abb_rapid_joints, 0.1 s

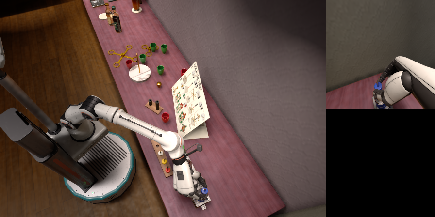R joints 73 36 62 -58 53 100, 213 -849 196, 30 -57 -76, -89 -47 0, 11, tips 23 43 177, 22 87 178, 10 64 89, -14 61 79, -31 59 72. Torso joints 403. Base. Camera -49 -840 1235, 40 35 -85, 65 -76 -1
MoveAbsJ [73.3,35.8,61.7,-57.6,53.3,99.7], vmax, fine, tool0;
g_MoveTo 11.5;
Set_thumb [22.7,42.9,176.7];
Set_index [22.5,86.9,178.4];
Set_middle [9.6,64.3,88.7];
Set_ring [-14.3,60.8,79.4];
Set_little [-31.0,59.2,71.9];
Set_torso [402.8];
Set_base [0.0,0.0,0.0];

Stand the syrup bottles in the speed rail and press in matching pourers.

MoveAbsJ [73.3,35.8,62.0,-57.8,53.1,100.1], vmax, fine, tool0;
g_MoveTo 0.0;
Set_thumb [24.1,60.0,171.7];
Set_index [24.5,70.5,173.0];
Set_middle [9.6,64.3,88.6];
Set_ring [-14.5,61.2,79.0];
Set_little [-30.3,59.0,72.5];
Set_base [-0.1,-0.2,0.0];
